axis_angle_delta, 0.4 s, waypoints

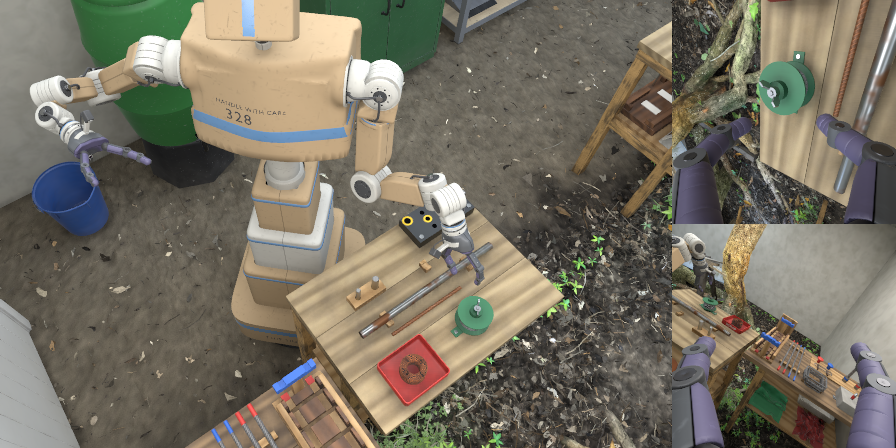R 306 -295 447, 48 87 -7, 80 -41 43, 126, tips 0 -74 146, 0 74 147. L 306 552 176, 36 35 -86, -52 -69 -50, 62, tips 0 40 146, 0 -39 146. Base. Camera 999 346 1500, -51 -10 -85, -17 99 -1

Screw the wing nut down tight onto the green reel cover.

done
